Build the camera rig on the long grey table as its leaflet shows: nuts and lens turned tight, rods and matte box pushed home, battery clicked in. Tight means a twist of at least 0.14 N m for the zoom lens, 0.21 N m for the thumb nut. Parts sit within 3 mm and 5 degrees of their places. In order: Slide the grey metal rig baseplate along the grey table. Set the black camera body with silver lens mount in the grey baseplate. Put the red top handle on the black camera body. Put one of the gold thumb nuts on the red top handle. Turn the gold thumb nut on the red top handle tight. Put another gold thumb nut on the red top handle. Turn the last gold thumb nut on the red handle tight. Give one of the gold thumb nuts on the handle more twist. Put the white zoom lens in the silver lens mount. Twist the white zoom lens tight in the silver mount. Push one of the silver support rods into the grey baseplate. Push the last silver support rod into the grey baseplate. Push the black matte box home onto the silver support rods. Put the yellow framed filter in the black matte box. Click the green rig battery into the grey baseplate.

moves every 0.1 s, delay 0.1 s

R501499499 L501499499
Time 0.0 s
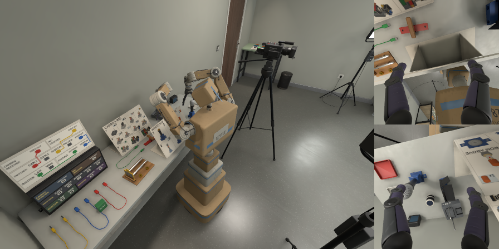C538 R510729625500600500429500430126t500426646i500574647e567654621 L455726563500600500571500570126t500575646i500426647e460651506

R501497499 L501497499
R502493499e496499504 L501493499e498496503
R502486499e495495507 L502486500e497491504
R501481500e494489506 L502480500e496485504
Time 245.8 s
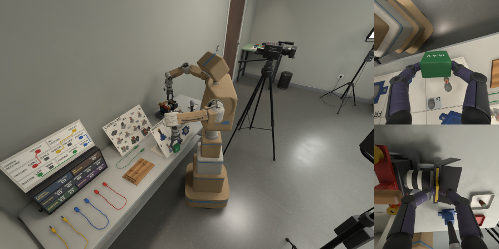C538 R460760679502600502562497578000t500492645i500507646e508664676 L483771513500600500429500430051t500533645i500465646e485666471

Rt500497500i500503500
Rt500496500i500505500
Rt500492500i500508500
Rt500492500
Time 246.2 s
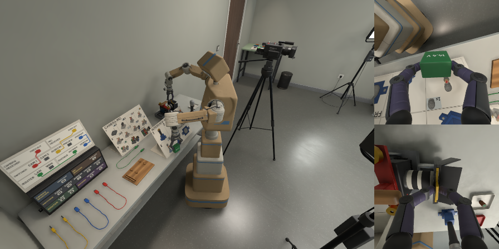C538 R460760680502600502562497578009t500487645i500512646e508664676 L483771513500600500429500430051t500533645i500465646e485666471

Rt500496500i500504500
L501497498
R502493499t500501501 L497493492500499500500
R502487498t500500501 L491488485500497500500
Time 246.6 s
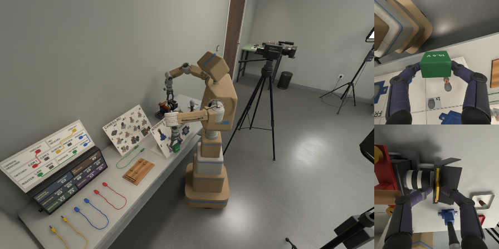C538 R460759680502600501562497578017t500483645i500516646e508664676 L482770512500600500429500429051t500533645i500465646e485666470

R504477496500499501500 L482479473500495500500
R508470493500497501500 L475472464500494500500e513485466
R517468488499493501500 L472468458500493500500e516486464
R524473483499490500500 L471467455500493500500e516485471
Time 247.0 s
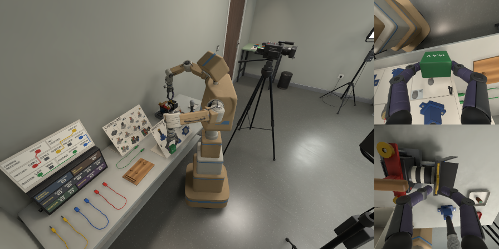C538 R463749677501600501558499581017t500483646i500516646e513658681 L473761499500600500435500424051t500533645i500465646e490660457

R524482484499491500500 L469465455500493501500e515481478
R518491488499494500500 L470467456500493500500
R510497493499496500500 L469467456500492500500
L469466456499492500500
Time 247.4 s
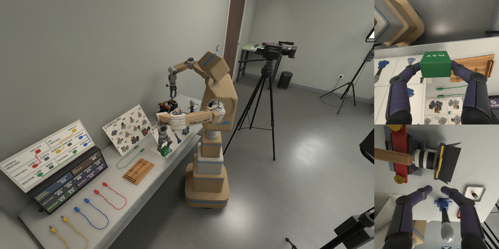C538 R470745672500600500550500587017t500483646i500516646e519655685 L460747480501600501444501417051t500533645i500465646e497653448

R502499499 L470466456499492501500
L470466456499493501500
L471467458499493501500
L473469461499493500500
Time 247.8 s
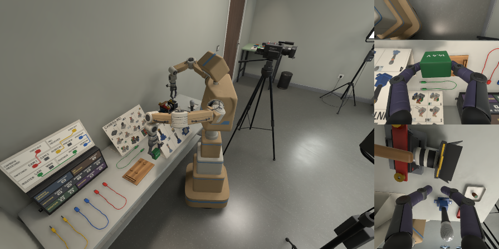C538 R470745672500600500550500587017t500483646i500516646e519655685 L447734462500600501453501412051t500533645i500465646e498648449

L479475469499494500500
L486483480499497501500
L494491491
L499495497
